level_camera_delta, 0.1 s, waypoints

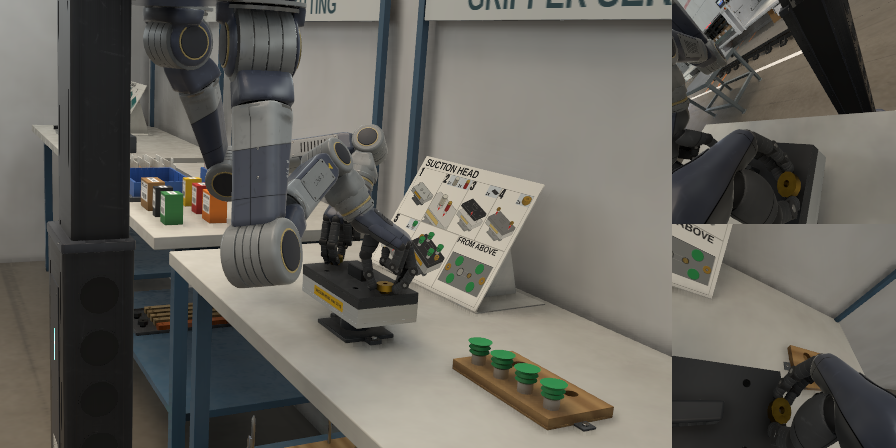R 110 394 1372, 0 100 1, 100 0 -4, 26, tips 13 25 124, 24 65 126, 6 65 125, -10 43 56, -22 42 51. L 24 393 1548, 1 100 0, 38 0 92, 26, tips 14 -27 124, 24 -68 126, 6 -66 126, -10 -43 55, -22 -42 51. Base. Camera 514, 1 21 98, 100 -6 0

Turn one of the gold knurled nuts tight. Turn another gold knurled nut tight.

R498500501500486500504t501498500i500503500m500503500r500500500l500500500 L498501501501486500504t500503500i500498499m500498499r500500500l500500500 B500500500
